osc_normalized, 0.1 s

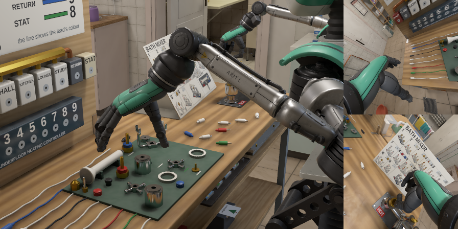R 509 -470 191, -1 0 -100, 92 38 -1, 12, tips 17 28 106, 17 66 108, 7 44 74, -10 40 66, -21 39 59. L 312 493 274, 1 0 -100, -88 -47 -1, 96, tips 15 12 123, 21 -106 124, 4 -106 125, -13 -107 122, -28 -104 102. Base. Camera -153 1168 648, 46 -81 -36, -87 -49 0

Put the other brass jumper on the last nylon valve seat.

[-0.034, 0.138, 0.001, -0.004, 0.001, -0.035, 0.74, 0.000, 0.000, 0.000, 0.000, 0.000, 0.000, 0.000, 0.000, 0.000, 0.000, 0.000, 0.000, 0.000, 0.000, 0.000, 0.000, 0.000, 0.000, 0.000, 0.000, 0.000, -1.00, 0.000, 0.000, 0.000, 0.000, 0.000, 0.000, 0.000, 0.000, 0.000, 0.000, 0.000, 0.000, 0.000, 0.000, 0.000, 0.000, 0.000, 0.000]
